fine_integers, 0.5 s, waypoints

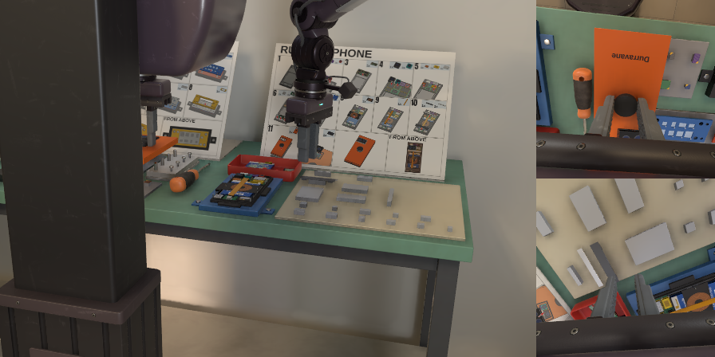R 498 -165 927, 0 0 -100, -94 34 0, 22. L 411 158 953, 0 0 -100, 0 100 0, 28. Base. Camera -723 -377 1283, 92 22 -31, 24 -97 2
49828,-16497,92743,-18081,25672,74,2237,41147,15786,95321,-12,31376,9,2810,0,0,0

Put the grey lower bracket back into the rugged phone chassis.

52550,-19645,92224,-22023,22365,37,2237,41150,15791,95287,-23,31418,-7,12,-48,8,-6
